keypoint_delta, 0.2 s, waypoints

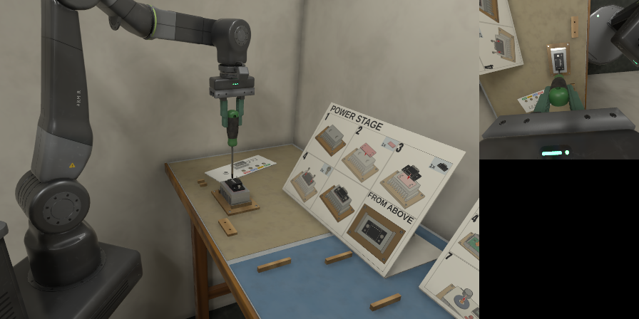R -18 284 913, 0 100 0, -92 0 -40, 31. Camera 518, 0 40 92, 100 -1 0

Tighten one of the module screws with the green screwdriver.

R498500498479499513521499488
